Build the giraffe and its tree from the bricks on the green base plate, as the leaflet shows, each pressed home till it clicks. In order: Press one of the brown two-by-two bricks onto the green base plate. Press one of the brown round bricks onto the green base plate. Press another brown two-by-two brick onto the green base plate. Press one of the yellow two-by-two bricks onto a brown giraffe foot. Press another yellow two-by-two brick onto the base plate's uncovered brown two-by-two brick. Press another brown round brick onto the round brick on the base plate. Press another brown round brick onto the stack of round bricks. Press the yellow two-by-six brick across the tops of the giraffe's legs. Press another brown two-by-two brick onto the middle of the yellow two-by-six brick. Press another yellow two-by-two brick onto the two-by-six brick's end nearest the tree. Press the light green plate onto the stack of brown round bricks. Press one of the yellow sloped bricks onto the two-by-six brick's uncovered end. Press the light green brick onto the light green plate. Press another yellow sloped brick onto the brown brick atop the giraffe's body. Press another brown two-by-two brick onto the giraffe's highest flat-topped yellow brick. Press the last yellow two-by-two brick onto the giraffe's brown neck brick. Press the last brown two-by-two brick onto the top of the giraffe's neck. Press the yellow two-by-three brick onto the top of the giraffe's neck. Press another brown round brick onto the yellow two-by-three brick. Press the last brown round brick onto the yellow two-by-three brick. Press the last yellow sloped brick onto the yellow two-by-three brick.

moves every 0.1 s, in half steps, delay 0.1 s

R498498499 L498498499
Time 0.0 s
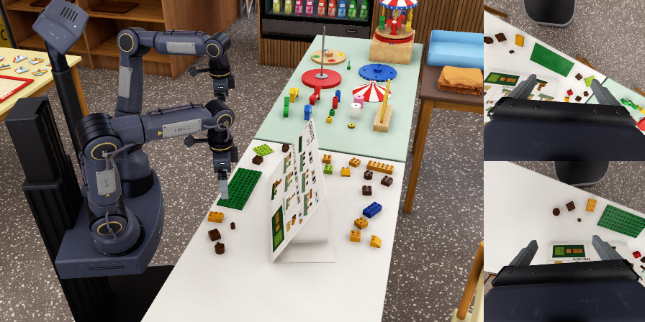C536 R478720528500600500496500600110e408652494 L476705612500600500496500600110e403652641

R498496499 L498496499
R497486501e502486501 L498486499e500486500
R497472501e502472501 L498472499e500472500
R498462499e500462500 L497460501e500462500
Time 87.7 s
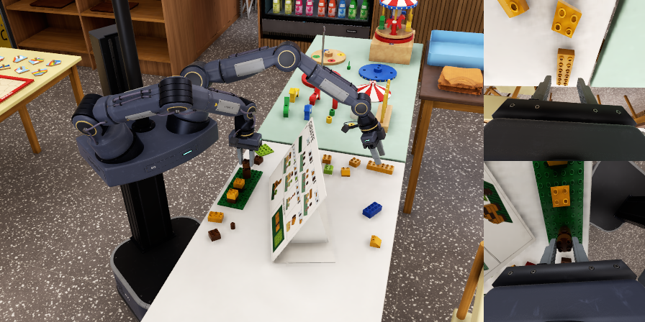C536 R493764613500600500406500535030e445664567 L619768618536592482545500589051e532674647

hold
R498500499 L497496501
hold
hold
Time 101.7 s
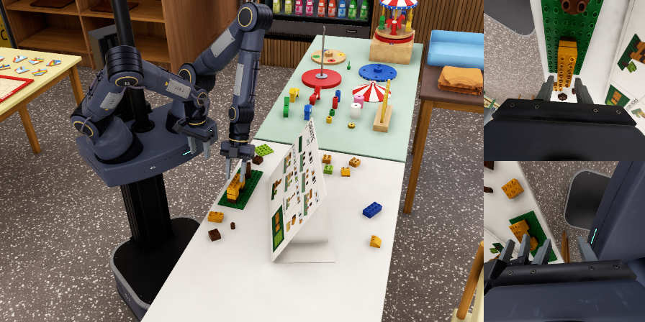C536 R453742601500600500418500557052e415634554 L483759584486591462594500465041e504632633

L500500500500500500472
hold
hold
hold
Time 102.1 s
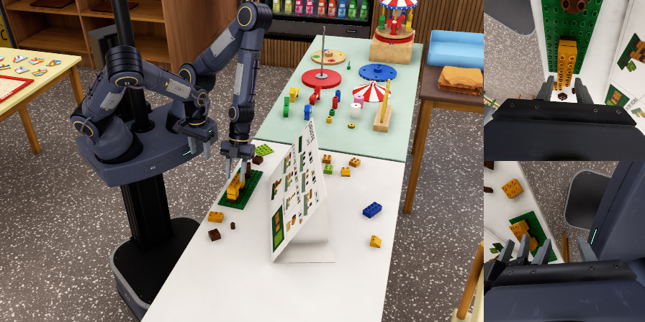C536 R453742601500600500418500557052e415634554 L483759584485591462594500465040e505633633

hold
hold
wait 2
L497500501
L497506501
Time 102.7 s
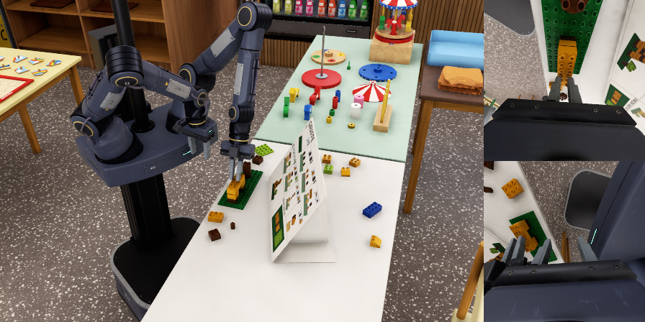C536 R453742601500600500418500557052e415634554 L483759584486591462594500465013e505633633

L497514501
L499522497
L497524495
L497520497
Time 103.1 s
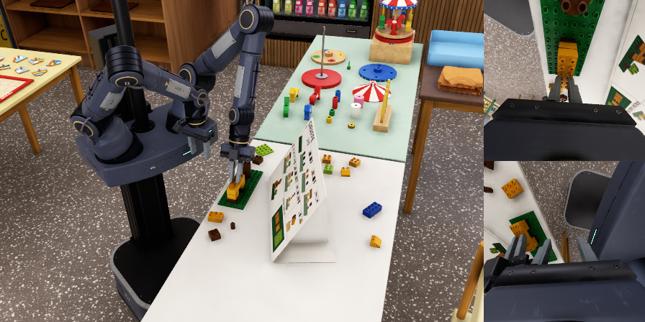C536 R453742601500600500418500557052e415634554 L483761584486591462594500465013e506635630

hold
L497518497
hold
L499514497
L508494509503502499500
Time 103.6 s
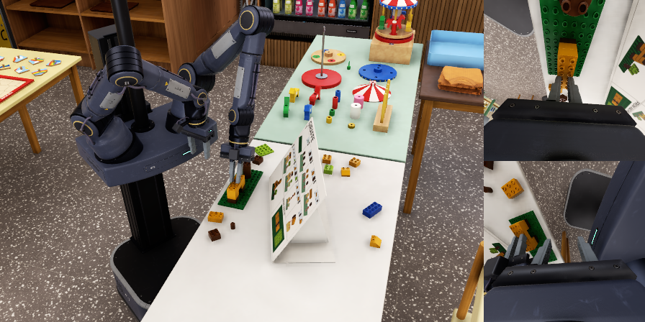C536 R453743601500600500418500557052e415634554 L483761584486591462594500465013e506635630

L520472523504504499539
L541470549507506498500
L560484569509510497500
L570496577510512495500
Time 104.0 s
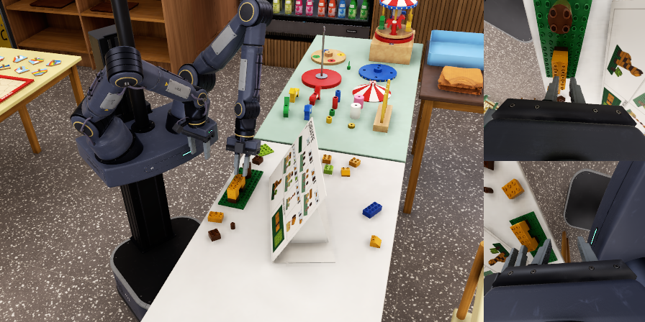C536 R453742601500600500418500557052e415634554 L492757594486593467592500460035e506631645

R501500503 L572500577510510495500
R515504511 L572502577510510495500
R535510523 L570502577511512493500
R556518536e558536522 L571504575513512493500
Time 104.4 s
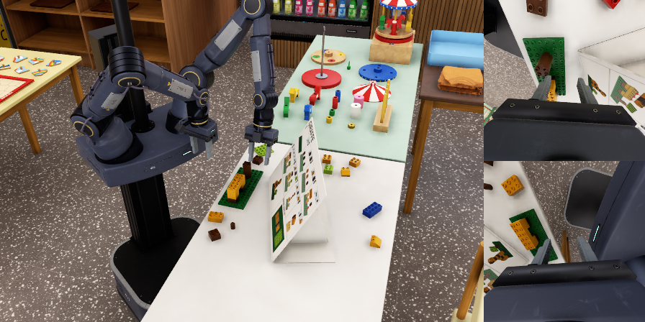C536 R458743603500600500418500557052e419636556 L508758611487596475588500452052e507632660

R573524546 L573502573513510493500
R582526551 L580502573511510493500
R582524553 L580502565511510493500
R583524556 L587502557511512493500
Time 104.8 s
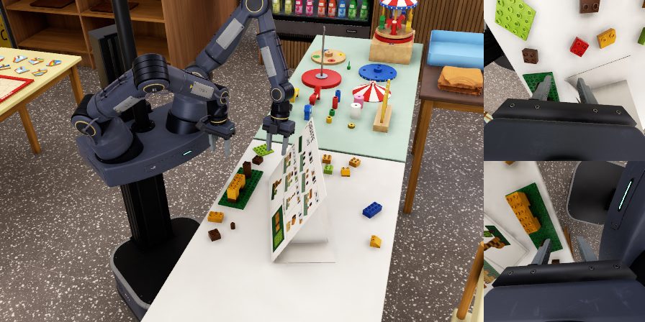C536 R475749614499600500418500557052e434646564 L526759626490598484584500445052e508633667

R581524555 L591502550511512493500
R579524554 L596502541509510492500
R577524556e547560559 L597502531509510492500
R573528563e544566566 L602502522511510493500
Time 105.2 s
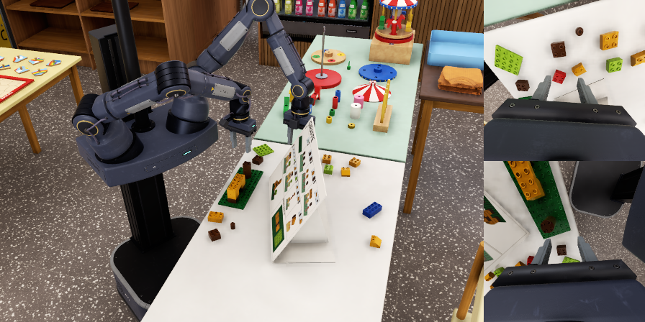C536 R493755626499600500418500557052e445658577 L547759636494599492579500438052e513638669

R564532564e537566570 L600502515511510491500
R541544549 L588502507507510492500
R520552529 L572500504506508494500
R506544514 L550498501506506495500
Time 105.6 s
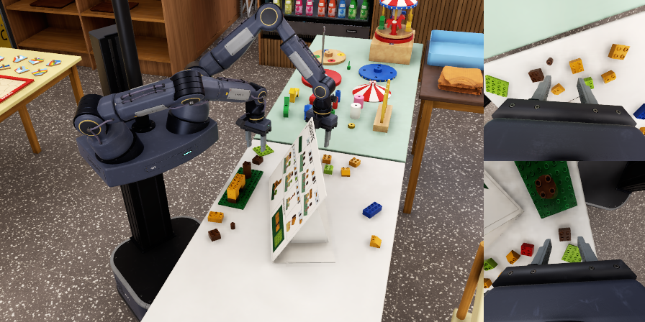C536 R504764637499600500418500557052e452671589 L567760638498600499574501433052e519646666

R501528504 L532498499504504495500
R497514501 L515500500
hold
hold
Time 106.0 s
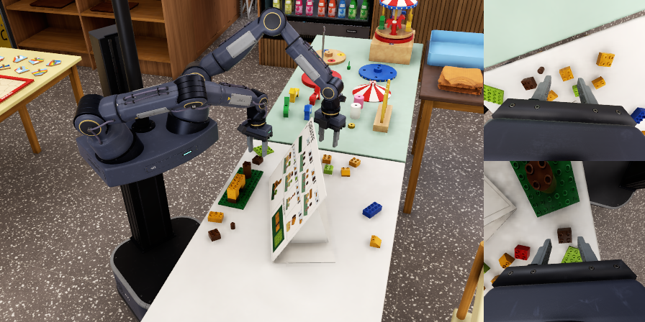C536 R504768637500600500418500557052e452674590 L572760638500600500573500432052e521648665

hold
hold
R497528501
R497552503500500500471
R497546503
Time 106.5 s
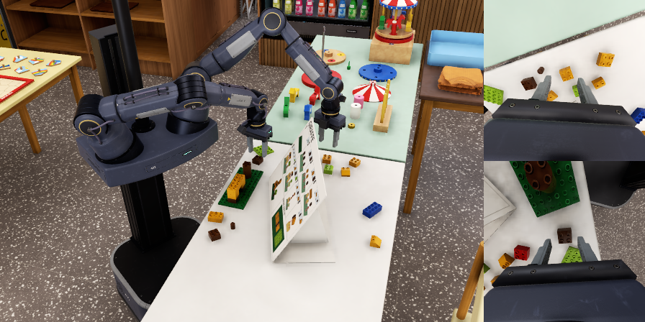C536 R504773637500600500418500557052e453678591 L572760638500600500573500432052e521648665

R497520501
R496506499 L497496501
hold
R498500499500500500490
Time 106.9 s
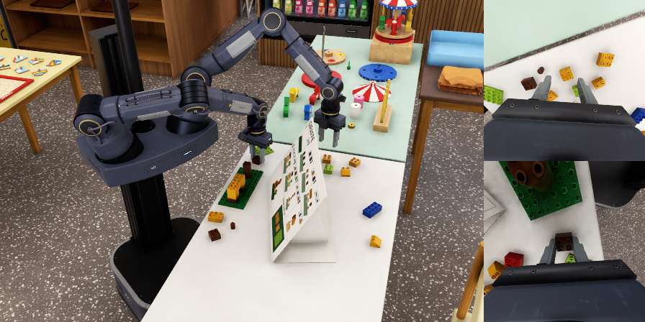C536 R504777638500600500418500557031e453679592 L572760638500600500573500432052e521648665

R498500499500500500490
R497498501 L498498499
R496478499500498500500
R494452494500496500500
R490426478500494500500
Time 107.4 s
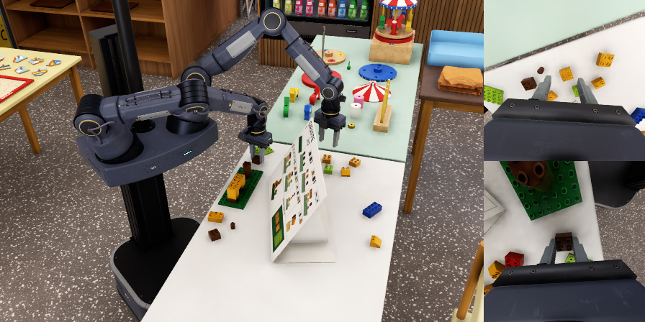C536 R504774637500600500417500556031e453676591 L572760638500600500573500432052e521648665

R481414460500490500500e482442450
R474422437500488500500e475442431
R465442418500488500500e470448423
R460462408500490500500e465458420
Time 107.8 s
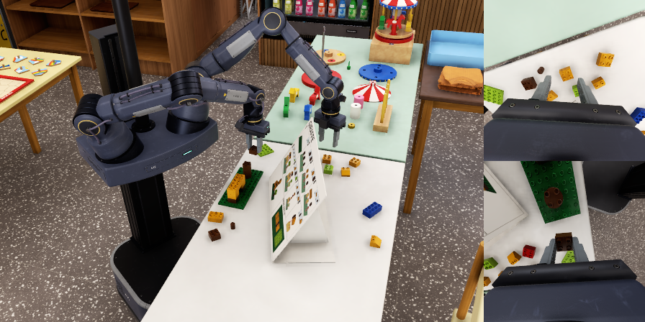C536 R500758627500600500413500550031e447662576 L572760638500600500573500432052e521648665

R459476403499490502500e463468419
R458486401499488502500e460474422
R459494403500488500500e458482426
R461498406500490500500e457488432
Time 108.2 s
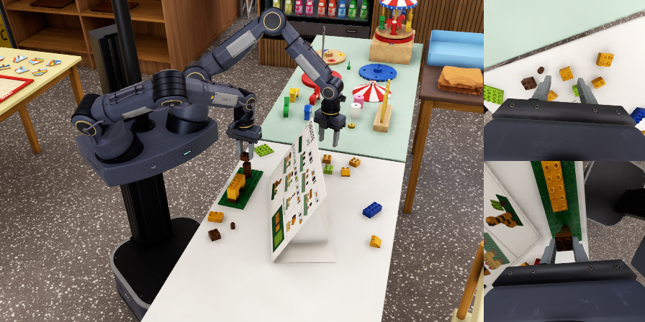C536 R491753605500600500409500542031e437656558 L572760638500600500573500432052e521648665

R463500413500492500500e457490438
R470512430498492499500e469500452
R479524454498494499500
R490528478
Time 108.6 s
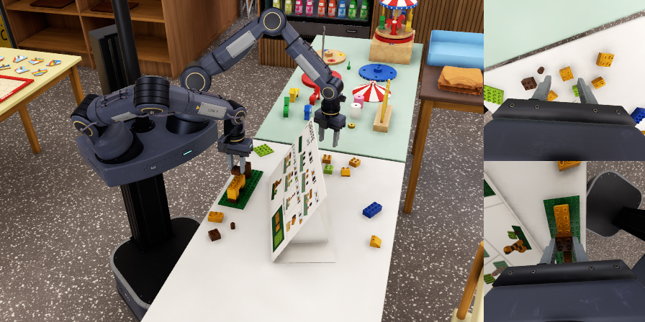C536 R484755588500600500407500536031e430655548 L572760638500600500573500432052e521648665

R495524494
R498512499
hold
hold
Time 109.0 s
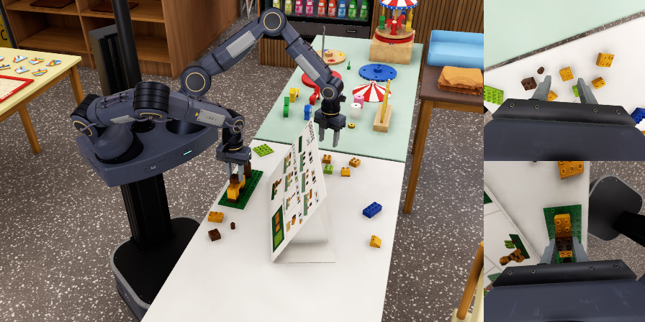C536 R484759586500600499406501535031e431657548 L572760638500600500573500432052e521648665

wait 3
R499500504
R498500506
R499500504
R497502501
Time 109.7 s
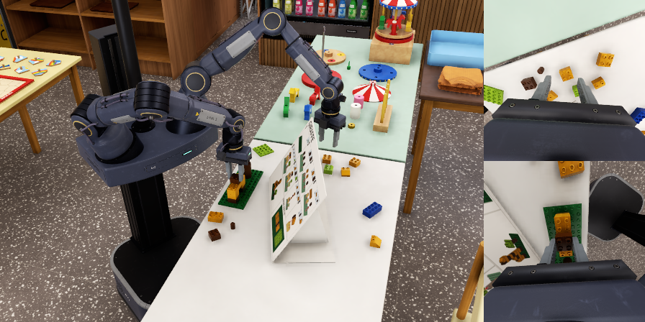C536 R484759587500600499406501535031e431657548 L572760638500600500573500432052e521648665

R497504501
R497506501
R498510499
R498514499
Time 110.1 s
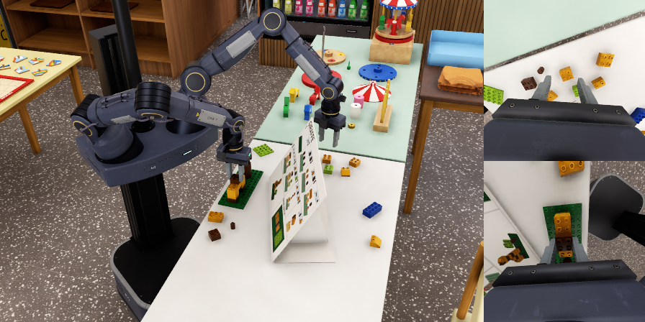C536 R484760587500600499406501535031e432658548 L572760638500600500573500432052e521648665

R498514499
hold
R498508499500500500500
hold
R498508499500500500510
R498504499500500500507
R498500499500500500511
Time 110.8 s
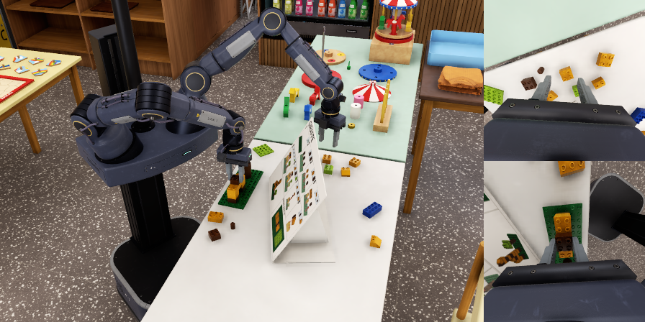C536 R484761587500600499406500535031e432658548 L572760638500600500573500432052e521648665

R498498499
hold
hold
R496494501
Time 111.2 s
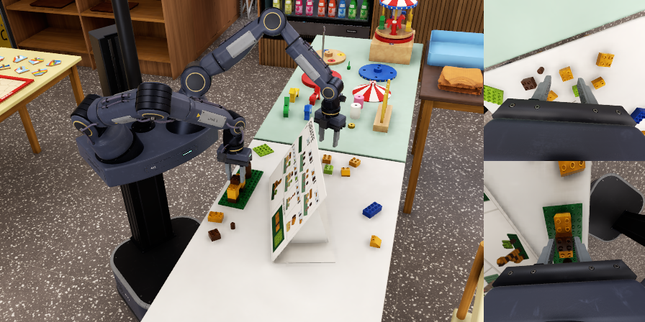C536 R484761587500600499406500535042e432658548 L572760638500600500573500432052e521648665

R497478501
R497462495500498500510
R488456471500486500500
R477464447502472501500
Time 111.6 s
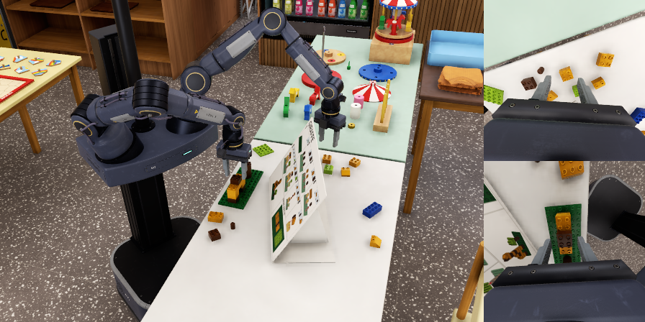C536 R483754584500600499405500531052e428654546 L572760638500600500573500432052e521648665

R472488428502466501500
R470514421500466500500
R471528420500466500500
R472530422500466500500e463528451 L502500501
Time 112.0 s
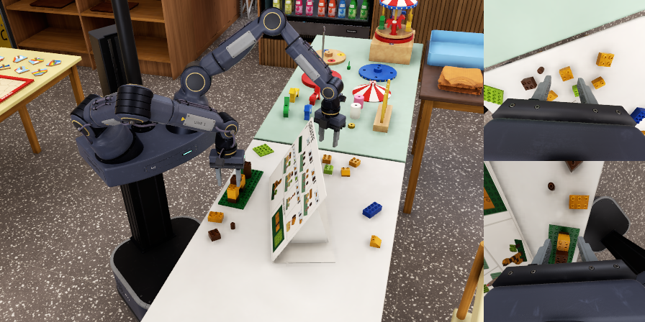C536 R477756567500600500400500506052e419656536 L572760638500600500573500432052e521648665

R470530421500466500500e462528454 L517506493
R470530421498466499500e461528458 L537512482
R471530420498466499500 L563520474
R472530422500466500500 L579524468
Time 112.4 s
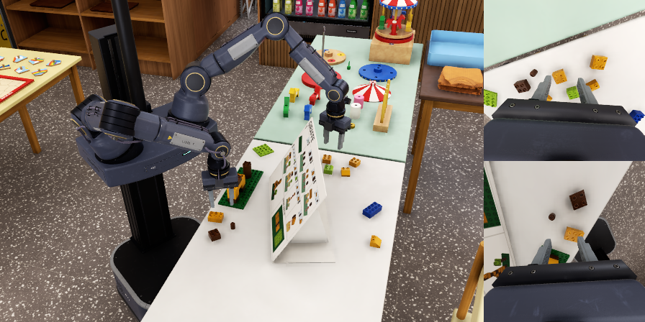C536 R471763550500600500402500480052e410662526 L581763634500600500573500432052e526656662

R474526431500470500500 L575524467
R476522442500474500500 L561520473
R484516459500482500500 L544512480
R489510474498490499500 L527506488
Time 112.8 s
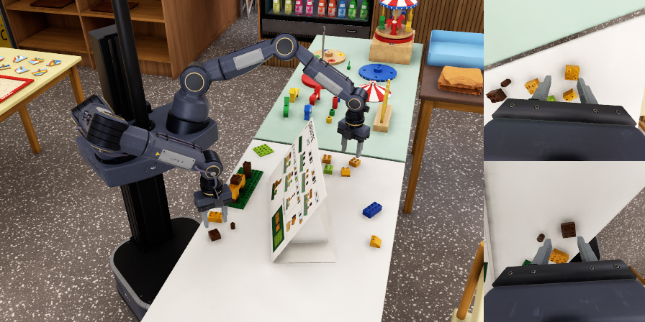C536 R467768537500600500408500461052e403666521 L595768628499600500573501432052e532671655

R493502487498494499500 L512502495
L503500499
hold
R497500501
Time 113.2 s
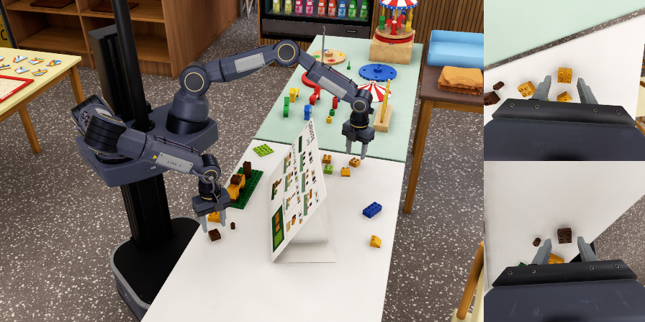C536 R466768535500600499409499459052e403666520 L597769627500600500573500432052e532673654

hold
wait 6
L496524499
L496550499500500500471
L498544499
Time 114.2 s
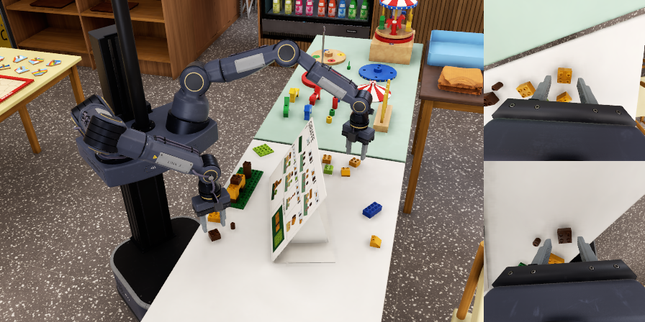C536 R466769535500600499409499459052e403666520 L596773627500600500573500432052e533677653

R498498499 L500518500
L497504501
hold
hold
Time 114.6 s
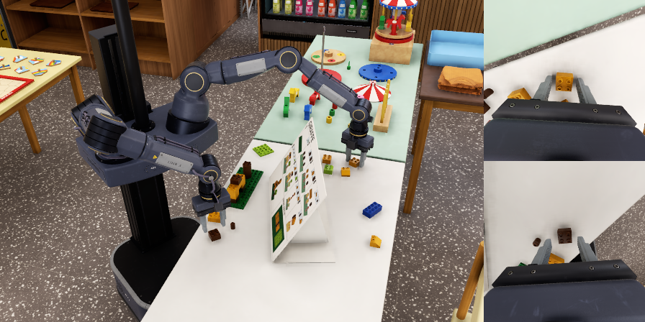C536 R466768535500600499409499459052e403666520 L597777627500600500573500432034e534679653

L498498499500500500490
L496498499500500500490
L494494500498500499490
L485478502498498499500
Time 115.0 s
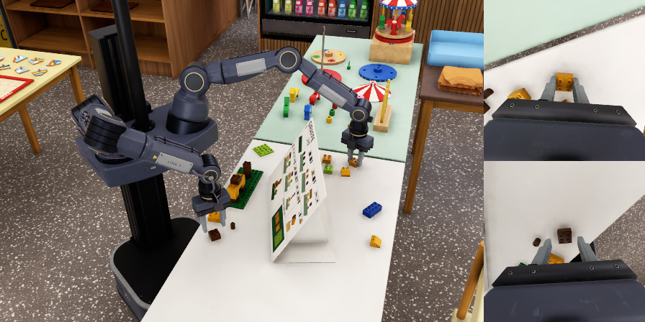C536 R466768535500600499409499459052e403666520 L596777627500600500573500432030e534679653

L470464501500496500500
L439462502500494500500
L407468502500492500500
L392472504500490500500
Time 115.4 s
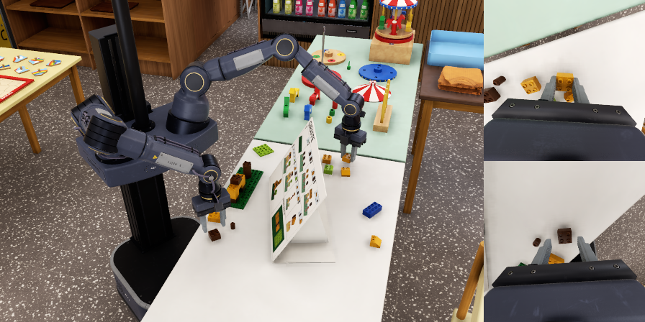C536 R466768535500600500409499459052e403666520 L584770627501600500576499435030e529663657

L391476501500490500500
L390480503501490503500
L388480502501490503500
L391478501499492502500
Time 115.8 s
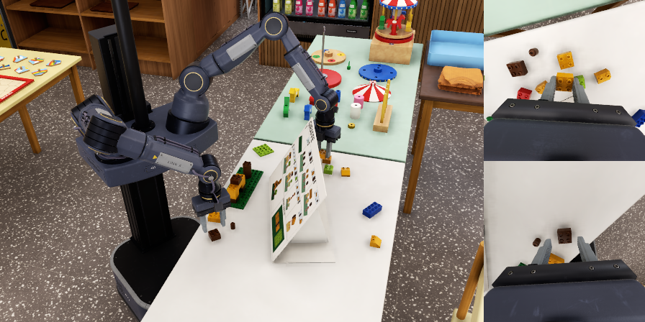C536 R466768535500600500409499459052e403666520 L560766628501600500581500441030e520646658

L388478502500492500500
L388480502500490500500
L389480501501490503500
L390478495501490503500
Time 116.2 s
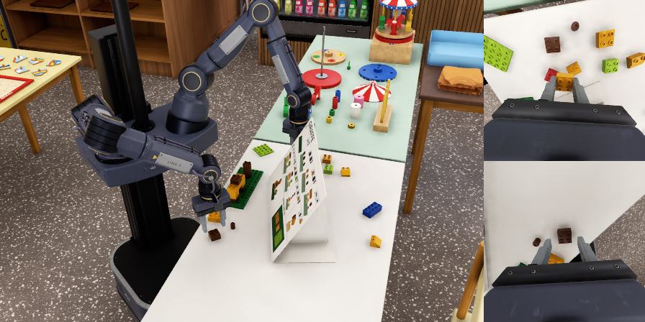C536 R466768535500600499409499459052e403666520 L536761628501600500585500447030e510634657

L393478485500490500500
L395478475500490500500
L396476463499490502500
L406478452499492502500
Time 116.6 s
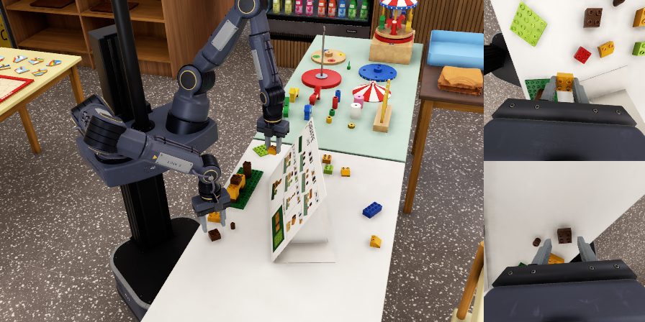C536 R466768535500600499409499459052e403666520 L513757623500600500589499454030e500626651

L414478439500492500500
L424478428500490500500
L427480418500490500500
L434486418499490502500
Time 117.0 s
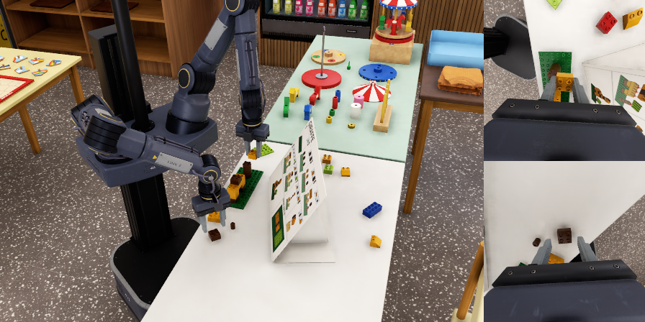C536 R466768535500600499409499459052e403666520 L496752607501600500592499460030e493622640

L441494427499490502500
L457516449
L478538476500496500500
L492538491
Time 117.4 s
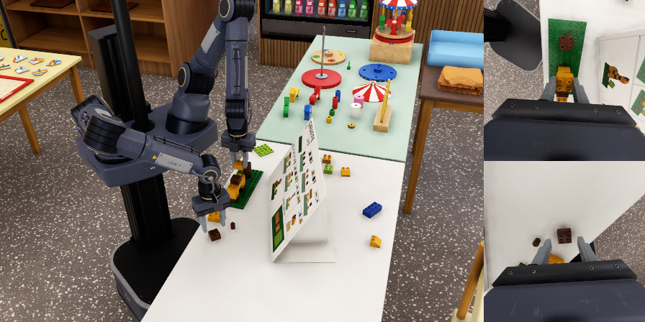C536 R466768535500600499409500459052e403666520 L487756596500600501594500465030e491625627

L498526499
L499512502
L499504502
hold
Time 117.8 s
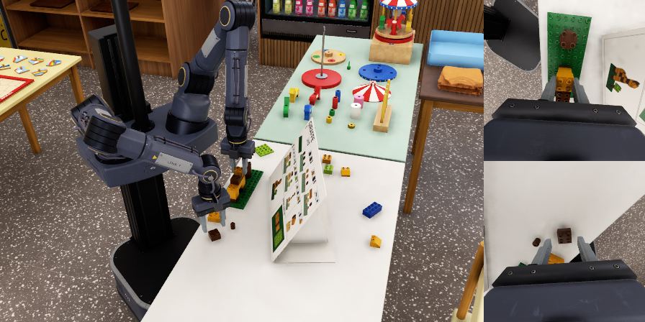C536 R466768535500600499409500459052e403666520 L487759595500600500594500465030e491627622

hold
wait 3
L497500497
L496502492
hold
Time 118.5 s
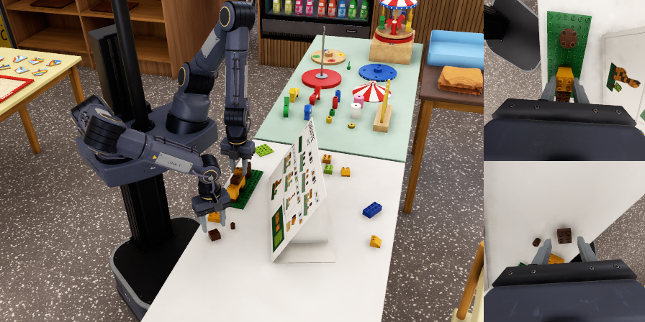C536 R466768535500600500409500459052e403666520 L487760594500600500594500465030e491628621

L499502497
L498504499
L497508501
L499512502
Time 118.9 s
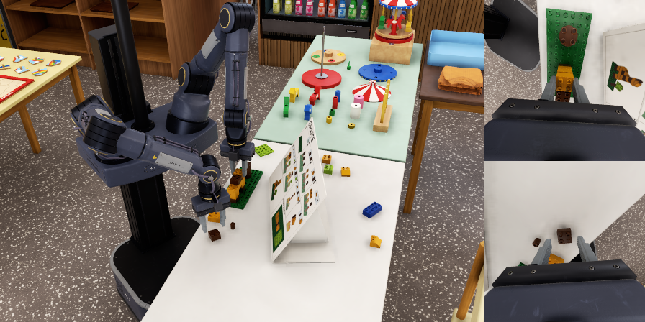C536 R466768535500600500409500459052e403666520 L487761594500600500594500465030e491628620

L499512502
L499512502
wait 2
L499504502500500500510
L499500502500500500511
L499498502
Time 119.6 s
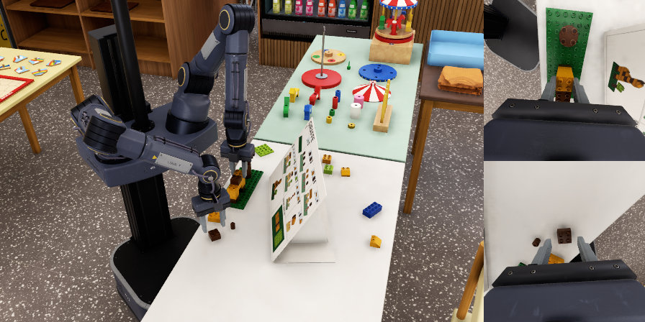C536 R466769535500600500409500459052e403667520 L487761594500600500594500465030e491629619

hold
hold
L497494501
L499474504
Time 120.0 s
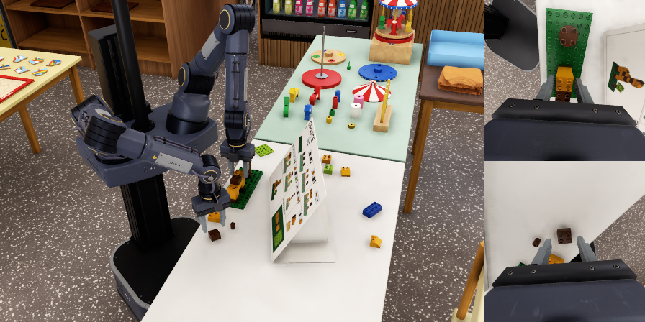C536 R466768535500600500409500459052e403666520 L487761594500600500594500465041e491628619

L501456509500496500540
L518456535500482500540
L536470566500470500528
L547494584500464500500
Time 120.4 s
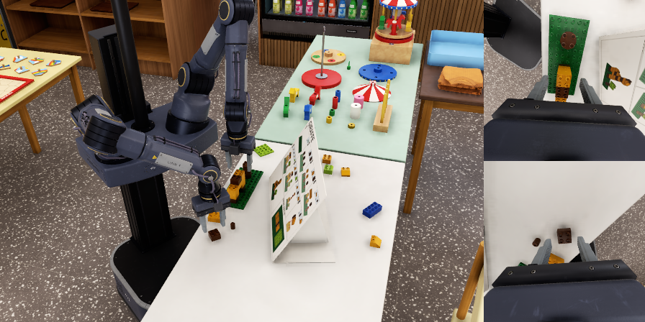C536 R466768535500600500409500459052e403666520 L490753599500600500597500474077e491623634

L547516590500462500500
L544528594500462500500
L539530594500464500500
L534530599500464500500
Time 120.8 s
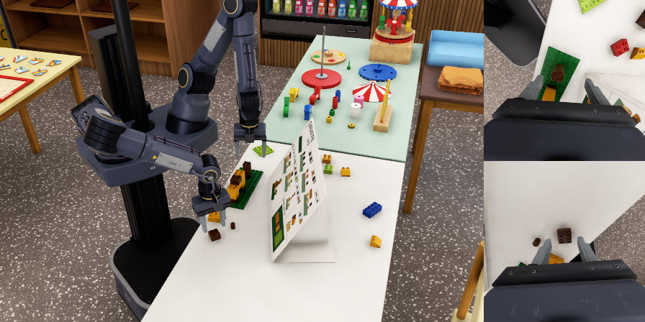C536 R466768535500600500409500459052e403666520 L500757619500600500600500502083e496624642

L529528599501464498500
L525528600501462498500
L524528598500464500500
L519524586502468501500
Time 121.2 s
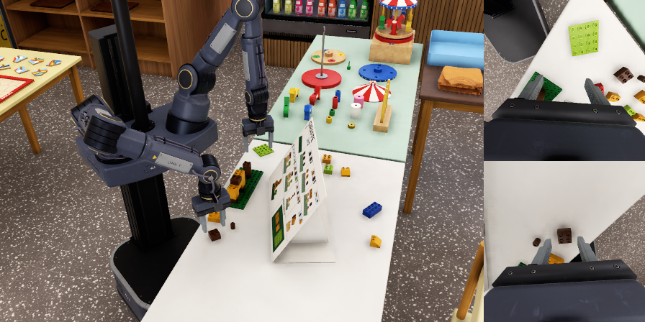C536 R466768535500600500409500459052e403666520 L506764641500600499595500530083e503628650

L516520576503472499500
L510514556501480498500
L506508535500488500500
L503504516500494500500
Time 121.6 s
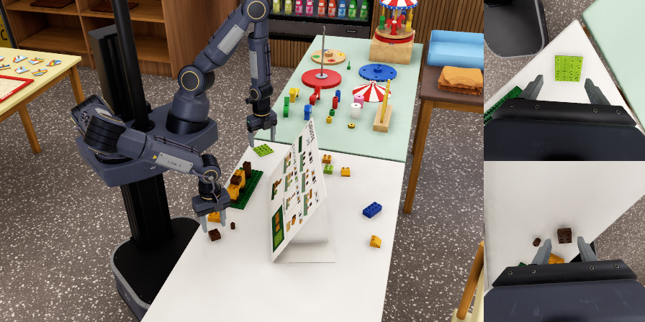C536 R466768535500600499409499459052e403666520 L510768655500600500588500547083e507631659

L501500504
hold
hold
hold
hold
